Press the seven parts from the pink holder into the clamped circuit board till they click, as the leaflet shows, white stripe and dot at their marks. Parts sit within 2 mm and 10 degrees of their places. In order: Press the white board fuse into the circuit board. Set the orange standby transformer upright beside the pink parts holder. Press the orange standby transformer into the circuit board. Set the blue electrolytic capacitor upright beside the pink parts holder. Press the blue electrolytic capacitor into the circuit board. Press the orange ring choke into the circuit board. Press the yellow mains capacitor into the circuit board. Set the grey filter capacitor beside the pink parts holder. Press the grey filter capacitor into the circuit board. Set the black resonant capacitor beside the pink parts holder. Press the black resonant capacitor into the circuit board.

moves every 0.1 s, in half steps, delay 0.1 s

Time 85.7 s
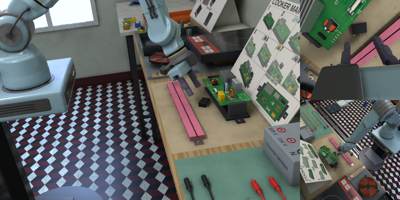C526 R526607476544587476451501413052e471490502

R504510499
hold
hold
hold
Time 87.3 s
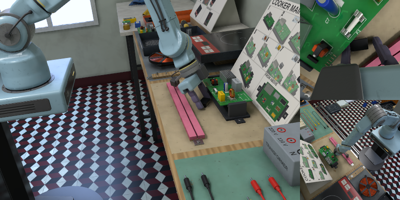C526 R532616470543586474448500414045e477499499

R500500500500500500460
hold
hold
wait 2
R488486498
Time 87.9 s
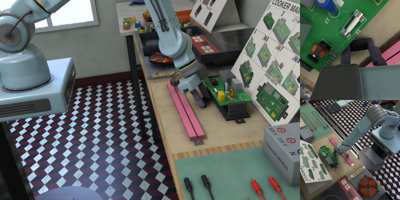C526 R532616470543586474448500414037e477499499

R473472496502504502500
R468470487503520504500
R470478478503538506500
R474484474503554506500
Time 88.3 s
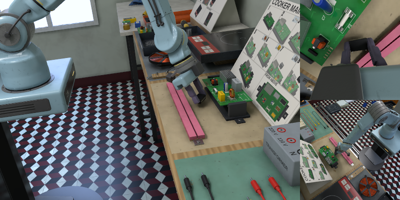C526 R528611468540587472443500418037e474494501

R473486468503566506500
R475488467501570504500
R477486467496568501500
R477486469491562497500
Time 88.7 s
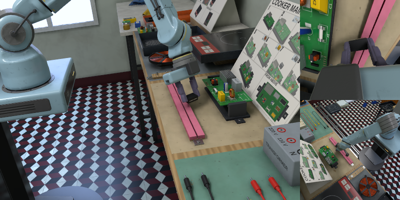C526 R522608462522589460413500452037e473501521

R480492475491552497500
R487506482493534497500
R495520491496516499500
R497518496498506500500
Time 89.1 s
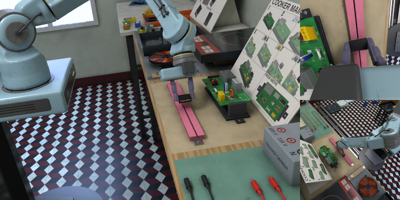C526 R518606457506587450401500487037e473515535

hold
hold
hold
hold
R500508500
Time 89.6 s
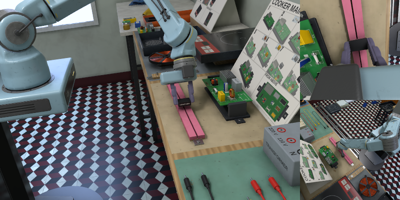C526 R517609456505586449400500490037e473518535

R500516498502498498500
R500518498
R500512500
R500508502
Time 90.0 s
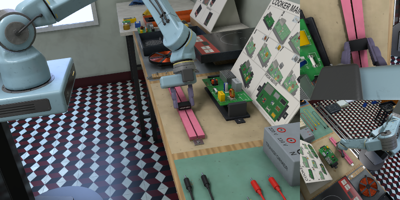C526 R517612456506586450401501489037e474519534

hold
hold
R500502500
R500502500500500500510
R500502500500500500507
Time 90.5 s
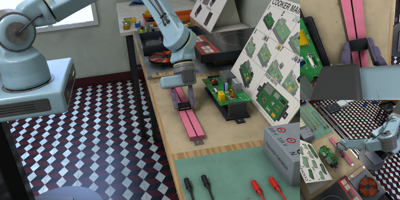C526 R517612456506586450401501489037e474519534

hold
hold
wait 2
R502498500
R504494501
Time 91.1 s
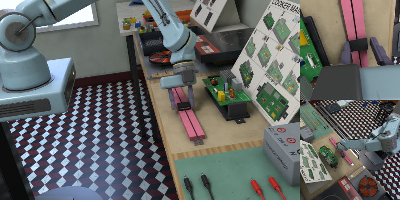C526 R517612456506586450401501489044e474519534

R504480501502502498500
R500468502505510495500
R499472496514528488500
R500482490521546481500
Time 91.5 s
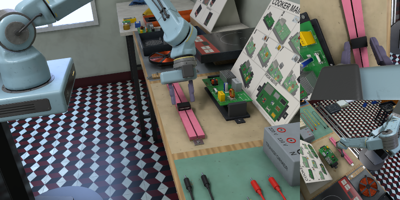C526 R517607456506588452400504495044e473517534

R500490484527560476500
R498494484531566477508
R496496484533570479500
R493498483532574483500
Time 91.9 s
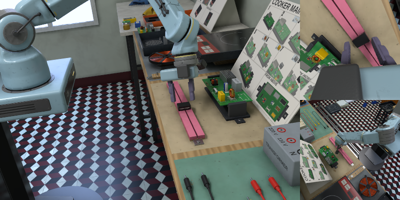C526 R517605453504595469411517542051e476512526

R492498485530576487500
R490500487531576491500
R486502490532576495500
R484504490530576499500
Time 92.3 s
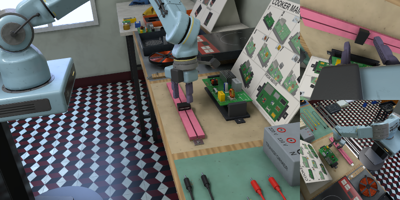C526 R515605450501599490450509586052e479511517

R485504494529576504500
R485504496528576508500
R484502500526574512500e513516468
R484502502526574514500e514518470
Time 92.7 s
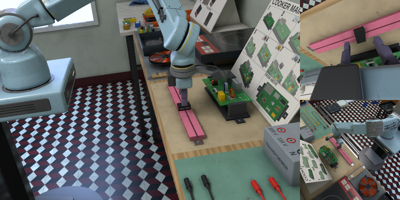C526 R512606449499599512506489599052e482513508

R484500504527576520500
R485500506526574524500
R487498510524572527500
R488496512525572531500
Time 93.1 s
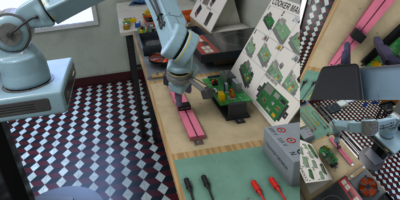C526 R508606451497595532560476576052e484516501

R490494512526570536500
R492492513524566539500
R496492513522558537500
R498494510517550534500
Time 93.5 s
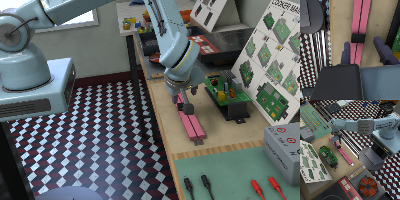C526 R507604454495585552594487532052e486519494

R497506509512532524500
R499514506506518513500
R501512504503508506500
R500504502
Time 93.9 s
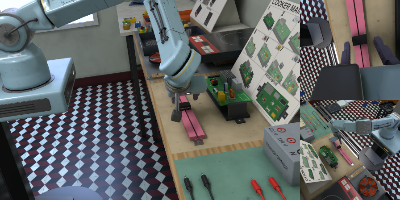C526 R506606455494580560600500509052e487523491

hold
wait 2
R498508500500498500500
R498516502
R500522502500498500500
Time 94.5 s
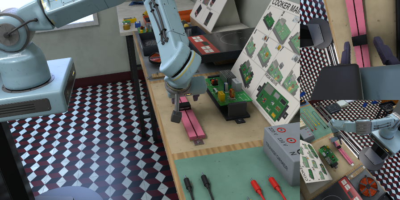C526 R506607455494580560600500510052e487523491

R501522504
R505518503
R507512503
hold
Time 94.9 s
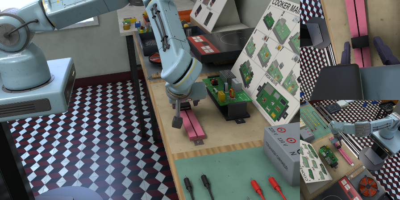C526 R507611456493580560599500511052e488527491

hold
R500500500500500500460
R500500500500500500460
R500500500500500500460
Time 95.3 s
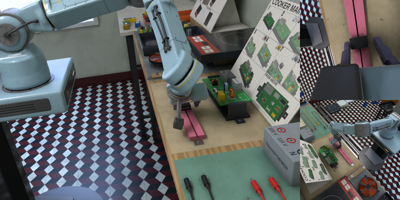C526 R507612456493580560599500511049e488528491

R500500500500500500462
hold
hold
hold
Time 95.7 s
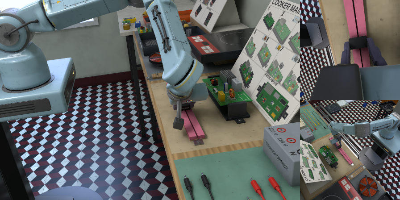C526 R507612456493580560599500511037e488528491

hold
R502480498500500498500
R503458495499498494500
R513436494496490484500
R527426494491482471500
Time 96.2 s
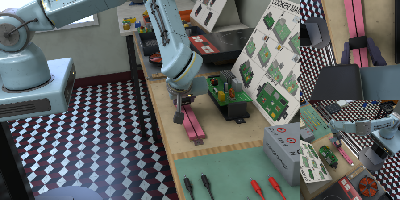C526 R508606456495581559599497512037e488524492

R545432491484472450500
R561448489478462435500
R569470487471456430500e488476524
R571486487467456430500e494492525
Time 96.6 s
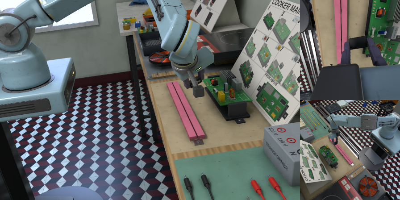C526 R518593453515586548585464538037e483512495

R573496487461456431500
R573500487457456434500
R573502489452458437500
R573500489448458439500e504524528
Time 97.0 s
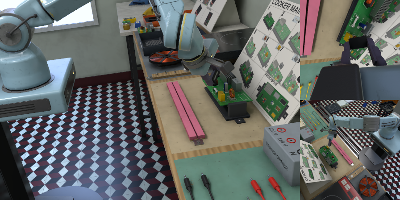C526 R534592450544584532543449574037e483511500

R571498489444460442500e507534531
R571500491441464444500e509544533
R562506493444470452500e509552533
R550514494451476461500e510558527
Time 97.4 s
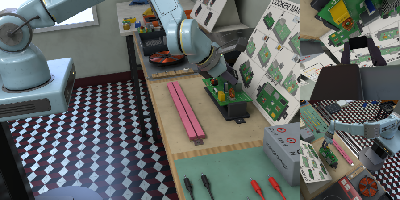C526 R549591447569570515502478598037e484517506

R532524497468484475500e509552519
R516530500484492486500e508544511
R506522499493498495500
hold
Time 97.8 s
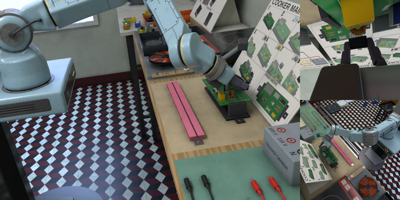C526 R555596447579561508490500599037e486528510

hold
hold
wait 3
R500506502
R500510502502498498500
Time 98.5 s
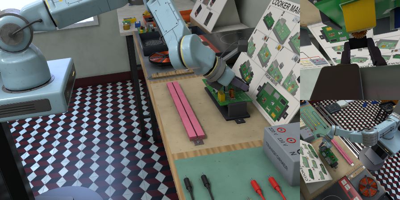C526 R555596447579561508490500600037e486529510

R500512502
R500514500
R500512502
R500510502
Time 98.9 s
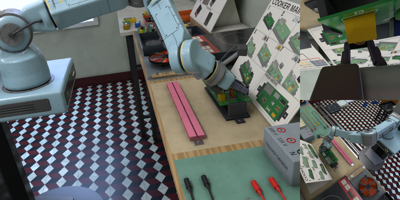C526 R555599447579561509489500599037e487531509

R500508502
R500508500
R500508500
R500508500
